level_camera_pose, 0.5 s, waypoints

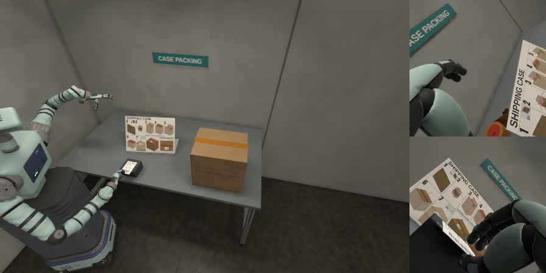R -583 1073 864, 18 65 74, 16 -76 63, 15, tips 13 26 103, 18 53 105, 4 55 105. L -739 737 1246, 33 94 8, -79 32 -51, 81, tips 13 31 89, 18 -110 90, 4 -111 90. Base. Camera 1157, 0 64 77, 100 0 0
R354768466518565574516424563015t500500500i500500500m500500500 L315684561533594508421532449081t500500500i500500500m500500500 B500500500

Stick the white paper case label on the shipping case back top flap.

R356769474518565573516424563020t499497501i500502501m500501500 L315684562533594508421532449081t499500500
